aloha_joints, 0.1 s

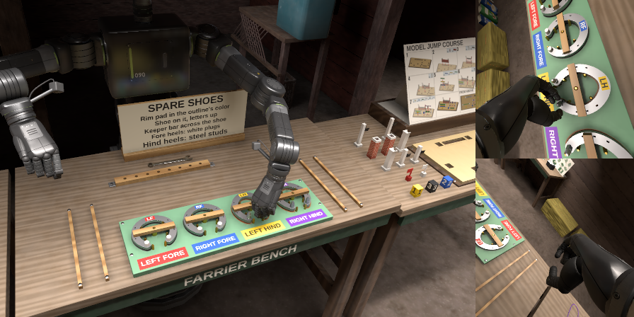R joints 90 66 -72 92 87 -71 6, 524 -357 301, 0 1 -100, 94 35 0, 10, tips 17 29 106, 17 65 108, 7 43 74, -10 40 66, -22 39 59. L joints 70 25 -70 49 80 -77 -49, 584 225 60, -13 35 -93, -33 86 38, 18, tips 15 -30 124, 23 -63 125, 6 -64 125, -10 -40 66, -21 -39 60. Torso joints 380. Base. Camera 1366 -294 920, -72 37 -59, 41 91 7
[1.226, 0.439, -1.215, 0.860, 1.398, -1.341, -0.858, 0.19, 0.015, -0.030, 0.124, 0.023, -0.063, 0.125, 0.006, -0.064, 0.125, -0.010, -0.040, 0.066, -0.021, -0.039, 0.060, 1.564, 1.153, -1.257, 1.603, 1.520, -1.231, 0.101, 0.10, 0.017, 0.029, 0.106, 0.017, 0.065, 0.108, 0.007, 0.043, 0.074, -0.010, 0.040, 0.066, -0.022, 0.039, 0.059, 0.380, 0.000, 0.000, 0.000]

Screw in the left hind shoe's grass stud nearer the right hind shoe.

[1.203, 0.491, -1.212, 0.970, 1.271, -1.277, -0.256, 0.19, 0.015, -0.030, 0.124, 0.023, -0.064, 0.125, 0.006, -0.064, 0.125, -0.010, -0.040, 0.066, -0.021, -0.039, 0.060, 1.563, 1.153, -1.258, 1.603, 1.519, -1.230, 0.100, 0.10, 0.017, 0.029, 0.106, 0.017, 0.065, 0.108, 0.007, 0.043, 0.074, -0.010, 0.041, 0.066, -0.021, 0.039, 0.059, 0.380, 0.000, 0.000, 0.000]
